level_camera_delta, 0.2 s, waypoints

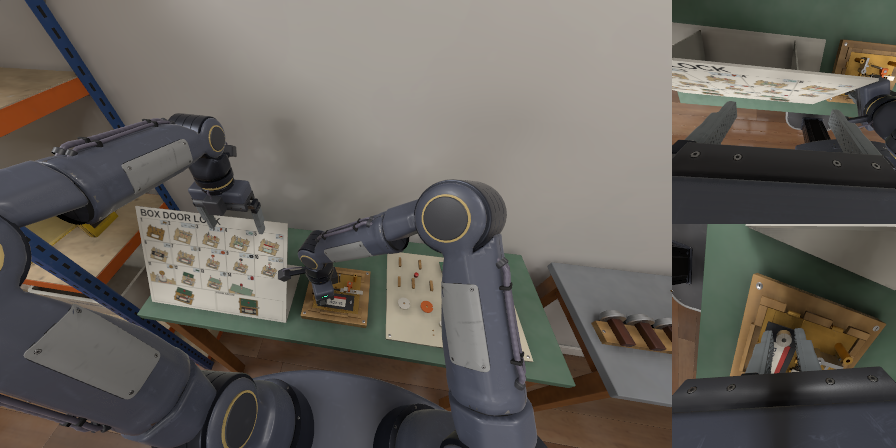R -41 677 331, 0 100 0, -28 0 96, 25. L -233 437 391, 0 100 0, 99 0 -14, 110. Base. Camera 1589, 0 74 67, 100 0 0

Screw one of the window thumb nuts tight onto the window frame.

R500500500500441500500 L500500500500500500500 B500500501
